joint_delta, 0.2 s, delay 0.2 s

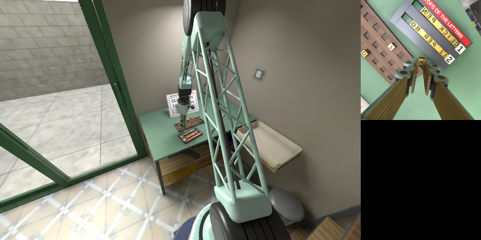R joints 17 45 107 1 28 -60, 749 -214 84, 0 1 -100, -67 74 0, 13. Torso joints 144. Base. Camera 56 171 804, 68 -35 -64, -46 -89 0

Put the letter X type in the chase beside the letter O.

R529498504496496882487 B500500500
